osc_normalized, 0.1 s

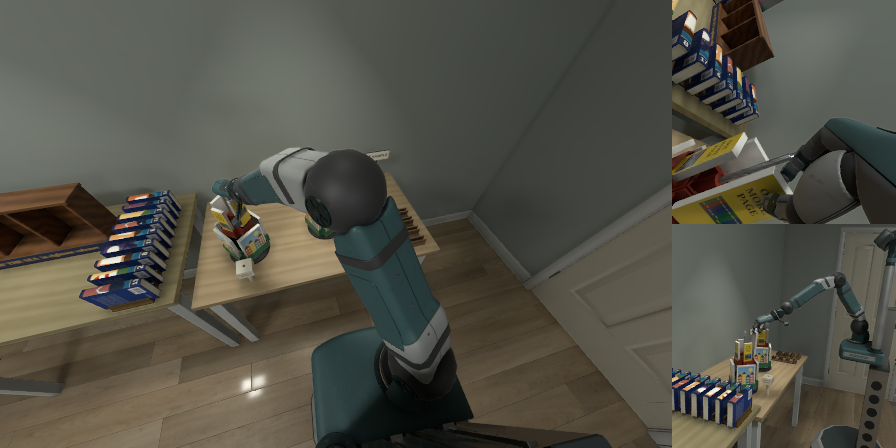R 602 411 352, 48 3 -88, 49 82 30, 0, tips 15 37 124, 16 59 125, 7 45 63. Base. Head -9 50. Camera 16 161 873, 63 -10 -77, -16 -99 0

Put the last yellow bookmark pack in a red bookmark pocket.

[0.022, 0.030, -0.016, -0.013, 0.009, 0.008, 0.99, 0.000, 0.000, 0.000, 0.000, 0.000, 0.000, 0.000, 0.000, 0.000, 0.000, 0.000, 0.000, 0.000, 0.000]
